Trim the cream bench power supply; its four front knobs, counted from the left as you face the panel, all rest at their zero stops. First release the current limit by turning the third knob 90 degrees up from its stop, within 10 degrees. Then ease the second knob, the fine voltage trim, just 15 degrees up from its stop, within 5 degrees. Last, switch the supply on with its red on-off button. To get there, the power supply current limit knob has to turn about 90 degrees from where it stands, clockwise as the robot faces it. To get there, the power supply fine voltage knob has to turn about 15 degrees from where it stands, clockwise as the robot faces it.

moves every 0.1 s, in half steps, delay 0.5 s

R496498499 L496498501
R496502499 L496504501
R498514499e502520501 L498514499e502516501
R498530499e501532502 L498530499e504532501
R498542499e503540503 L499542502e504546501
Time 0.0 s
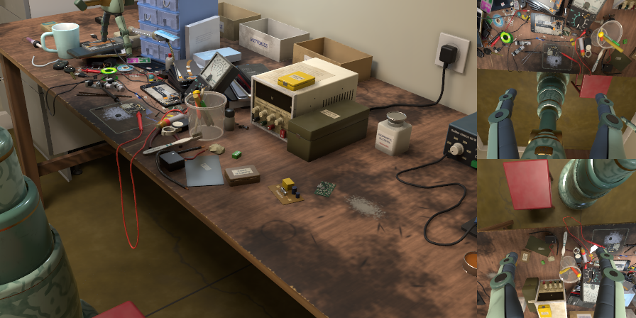C530 R449585510500600500439500579083t500451596i500549597e438529449 L437563577500600500560500420083t500550596i500451597e392546612

R498550501e505544503 L499552504e501550502
R496550501e505544503 L498554501e501550502
R496544499e503540503 L498548501498500501500e503546503
R496538499e501534502 L499544502e504544501
R496536499e501532502 L499542502499500502500e504544501
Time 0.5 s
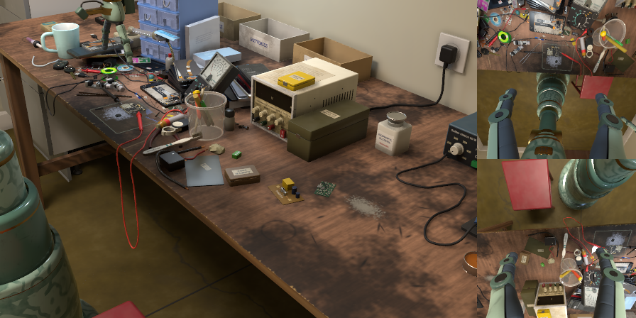C530 R449590509499600500439500579083t500450596i500549597e438532449 L437568577500600500561500420083t500550596i500451597e392549613

R496536499e501534502 L499544502499500502500e504544501
R498536499e501534502 L499544502498500501500e504544501
R498536499e503532503 L499542502e503544503
R496534499e501530504 L497540503499500502500e504542501
R496526499e499524504 L498532501499500502500e506538502
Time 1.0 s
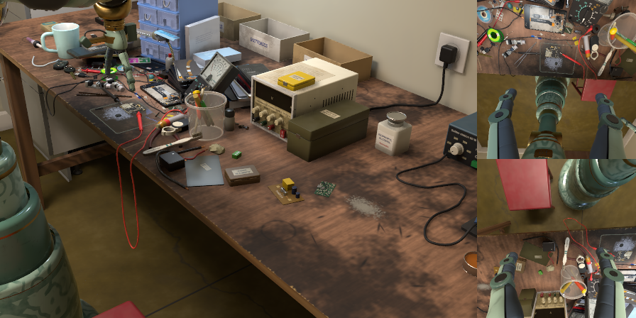C530 R449603510500600500439500579083t500450596i500549597e439542450 L438582578499600499560500420083t500550596i500451597e392562613

Re498512501 L498516501e506522500
hold
R496498499 L496498499
hold
hold
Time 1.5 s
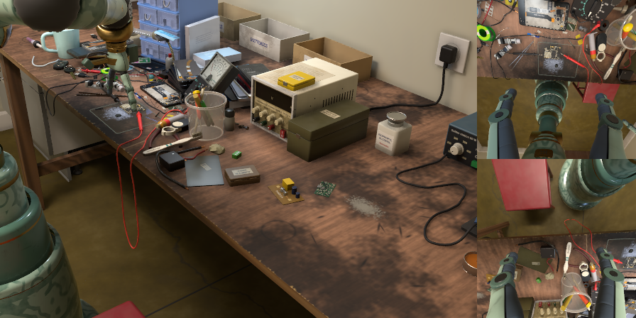C530 R449613510500600500439500579083t500450596i500549597e439550450 L438593578497600498560500420083t500550596i500451597e393574614

R504500499501494496500t500502500i500497500
R513498497504484493500t500512500i500488500
R526498496507470487500t500512500
R540500498511458482500t500510499i500490499
R554502500511442474500t500507499i500490499
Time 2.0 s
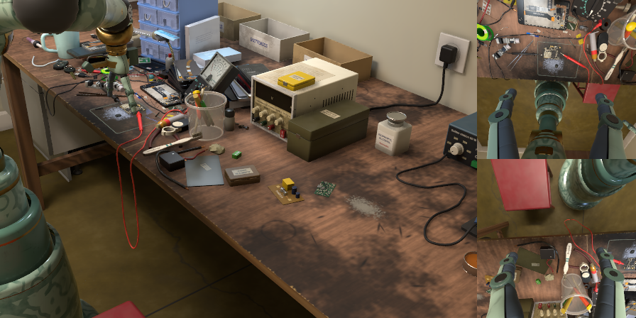C530 R449614510500600500439500579083t500450596i500549597e438551451 L438594578497600498560500420083t500550596i500451597e394577614

R564504500509430465500t500505500i500489500
R569508504506424460500t500505500i500488500
R572510510503424455500t500505500i500488500
R571512514500424452500t500506500i500488500
R568514518495426449500t500507500i500495500
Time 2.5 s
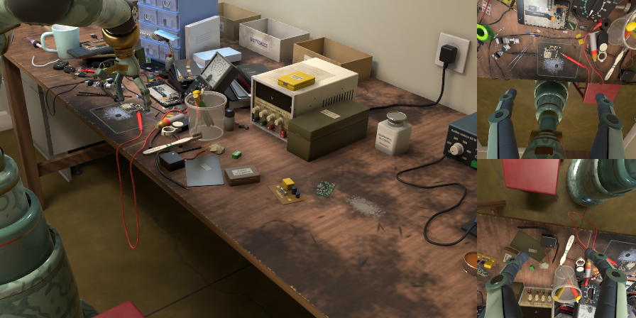C530 R457614509510599508421503561061t500464596i500535597e436548450 L438595578497600498560500420083t500550596i500451597e394577614

R567516521492430444500t500508500i500495500
R565520527488432441500t500512500i500496500
R562522531483436440500t500504499i500492498
R561524535479442437500t500513496i500478491
R558526538478446434500t500504499i500495498
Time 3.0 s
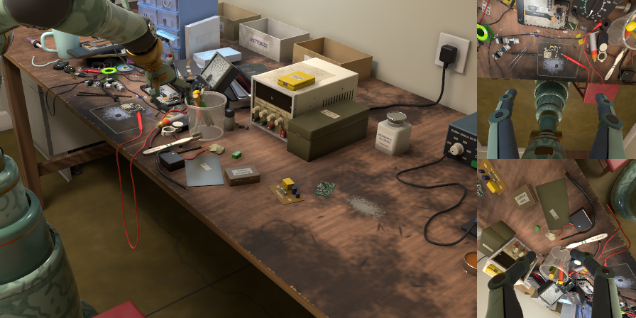C530 R477617512536589527407538498035t500473596i500519597e436549450 L438595578497600498560500420083t500550596i500451597e394577614

R557528544476448434500t500512496i500487494
R554534547471454430500t500497502i500511504
R550536552469460430500
R548538556468464432500e510596556
R543538559470470434500t500498501i500506502e512580565
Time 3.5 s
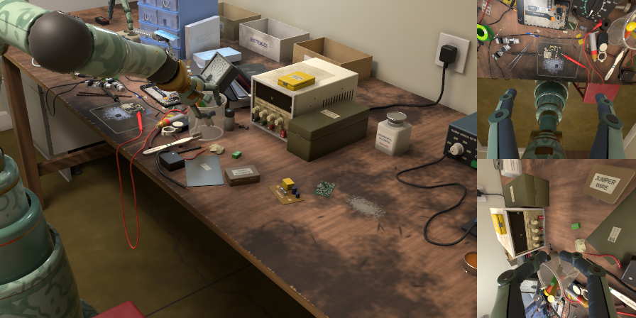C530 R496623520558568544457572446006t500487594i500504593e441565451 L438595578497600498560500420083t500550596i500451597e394577614

R533536554475478446500e510566565
R525530548481486460500e507554562
R516522535490492477500e506536547
R507514522e507518531
R501504511499500498500
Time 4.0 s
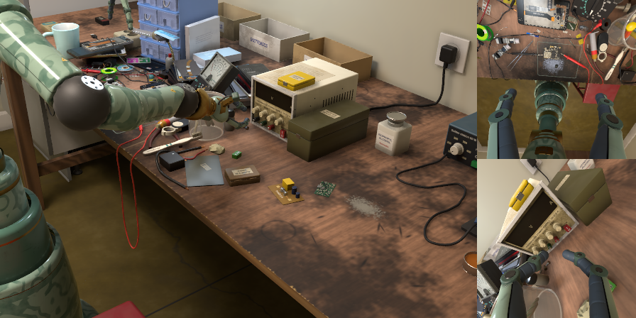C530 R511633534573540556527558423016t500486596i500512596e444593460 L438595578497600498560500420083t500550596i500451597e394577614

hold
hold
hold
hold
hold
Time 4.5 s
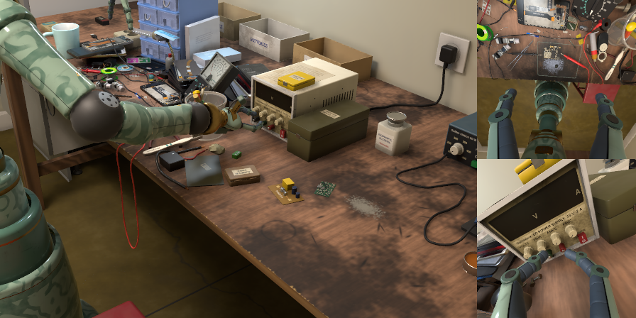C530 R516639544576528559547539421018t500486596i500514597e445604473 L438595578497600498560500420083t500550596i500451597e394577614

R496496499
hold
R496496499
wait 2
R500498500
R503500503
R509500506
R512502511
R515504512
R519504515
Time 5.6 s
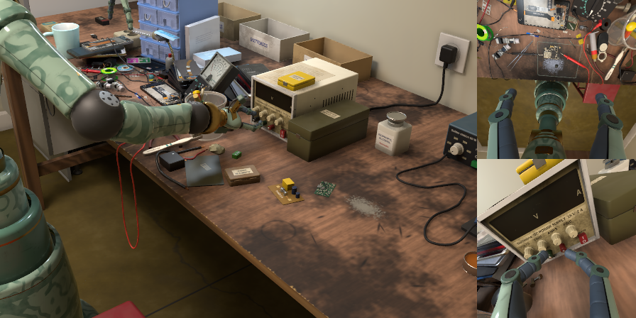C530 R516639544576528559547539421018t500486596i500514597e446604473 L438595578497600498560500420083t500550596i500451597e394577614

R517504515
R513504512
R508502508
R505500505
hold
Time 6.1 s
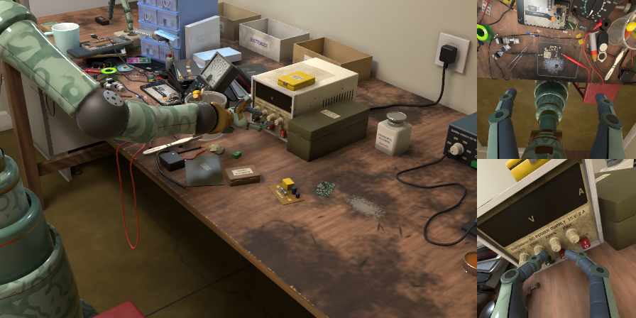C530 R519640546576528559547539421018t500486596i500514597e447605477 L438595578497600498560500420083t500550596i500451597e394577614

hold
hold
R498496499501500498500t500505500i500495500
hold
R496496501t500505500i500495500
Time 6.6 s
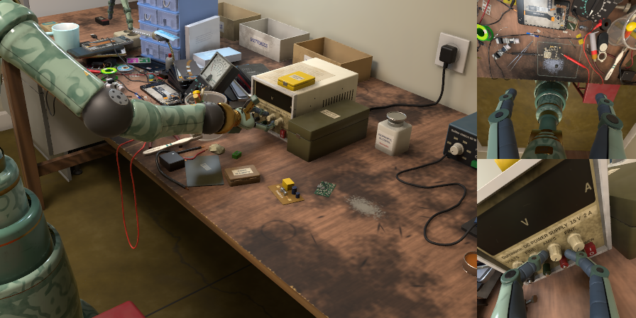C530 R523641549576528559547539421018t500486596i500514597e448607482 L438595578497600498560500420083t500550596i500451597e394577614

R496498499502500501500t500499500i500495500
R498498499505500503500t500507497i500490496
R498498499511502507500t500519490i500475484
R498496501519502513500t500528481i500466470
R496496501528504520500t500529479i500465467
R496498499535504524500i500465466
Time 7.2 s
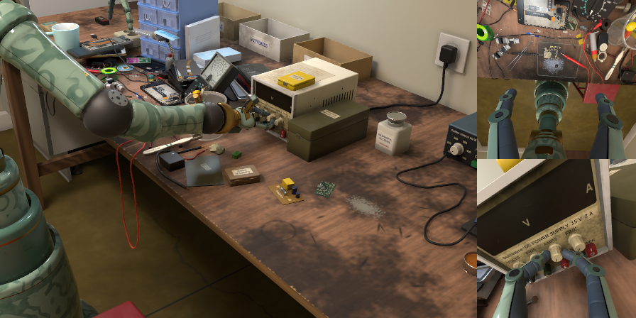C530 R523641549576527559547539421012t500489597i500511597e448607482 L438595578497600498560500420083t500550596i500451597e394577614

R498498499541504527500
R498498499542506529500t500526481
R498498499541506531500
R496498499541506531500
R496498499541508531500
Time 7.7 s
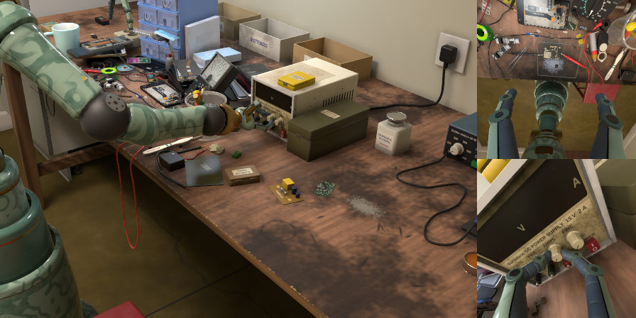C530 R523641549574526562540557428007t500491596i500509596e446609483 L439595578497600498560500420083t500550596i500451597e394577614

R498498499541508531500
R496498499539506533500
R496498499539506533500
R498498499539506533500
R496496499538506535500
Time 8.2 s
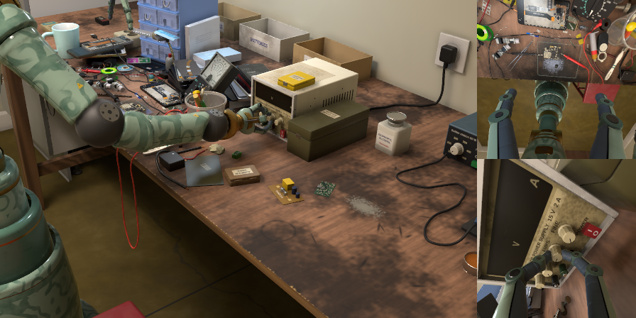C530 R523641549571521567516588456007t500491595i500509596e443613484 L438595578497600498560500420083t500550596i500451597e394577614

R496496499537506534500
R498496499533506531500
R496496501528506526500
R496496501522504518500
R496496499513502512500
